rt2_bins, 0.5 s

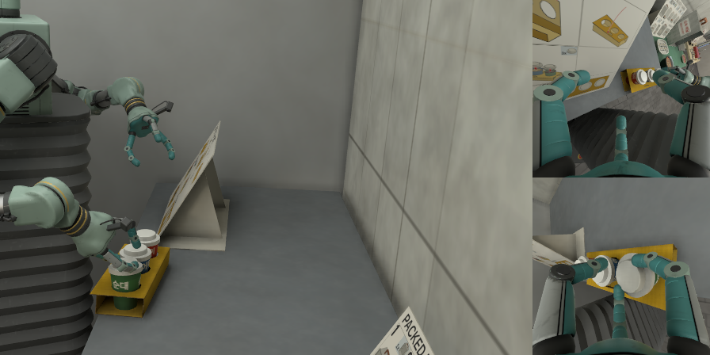R 214 -383 114, 69 27 -67, -62 -26 -74, 47, tips 0 -30 145, 29 8 144, -31 13 146. L 385 24 229, 13 -81 -57, -4 -58 81, 98, tips 0 57 147, 49 -28 147, -49 -28 147. Base. Camera -73 -1619 683, 42 86 -29, 91 -42 6

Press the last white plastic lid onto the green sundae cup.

0 126 128 111 128 128 128 182 128 128 128 128 128 128 128 128 128 127 129 128 128 128 128 78 128 128 128 128 128 128 128 128 128 128 128 128
